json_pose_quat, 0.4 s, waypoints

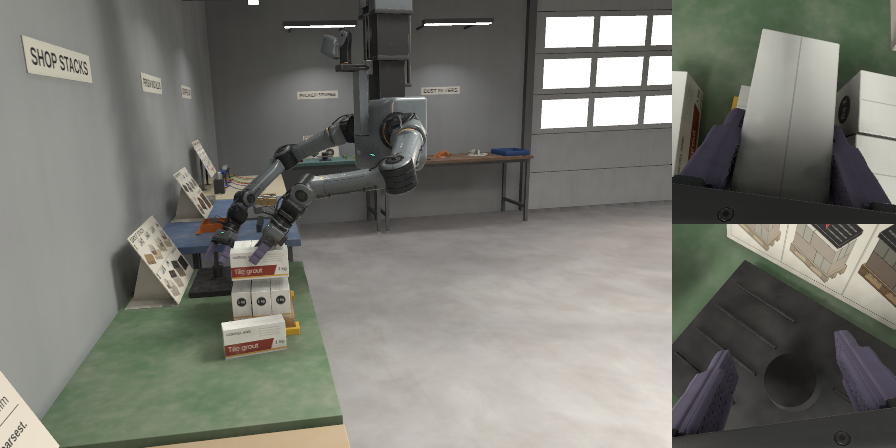R 666 -238 108, 56 35 -75, 53 -85 0, 80. L 594 264 239, 64 -14 -76, -21 -98 0, 62. Base. Camera 875 1823 688, -33 -92 -22, -94 34 -4
{"right": {"position": [0.666, -0.238, 0.108], "rotation": [0.095, -0.900, -0.257, -0.338], "gripper": 0.080}, "left": {"position": [0.594, 0.264, 0.239], "rotation": [0.039, 0.932, -0.098, 0.346], "gripper": 0.062}, "base": [0.000, 0.000, 0.000]}

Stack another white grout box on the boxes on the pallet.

{"right": {"position": [0.667, -0.238, 0.108]}, "left": {"position": [0.595, 0.262, 0.220], "gripper": 0.049}}
